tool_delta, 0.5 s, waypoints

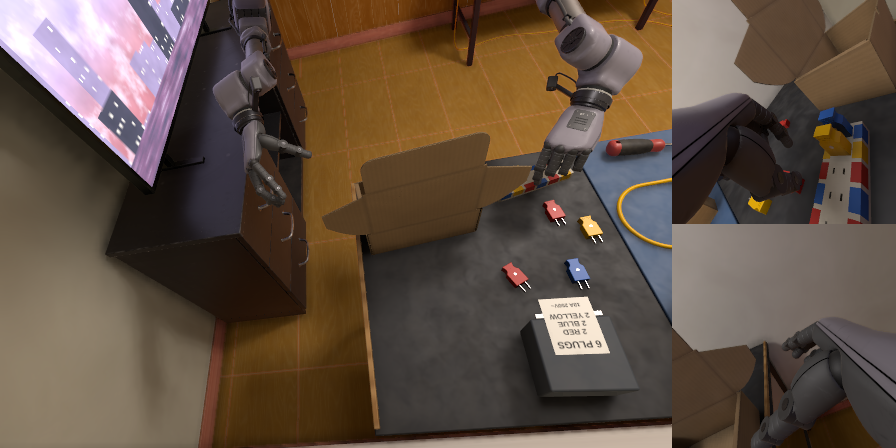R -197 516 454, 77 53 -37, -41 -3 -91, 96, tips 15 -12 123, 26 105 124, 5 106 125, -16 106 122, -40 102 103. L 311 629 459, -14 94 -31, 61 33 72, 17, tips 15 -24 124, 22 -69 126, 5 -43 74, -11 -40 66, -27 -38 59. Base. Camera 700, -17 83 53, 98 20 0

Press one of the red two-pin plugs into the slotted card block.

R500500500t500500500i500500500r500500500 L483499518498464553499t500500500i500500500m500500500r500500500l500500499 B500500500
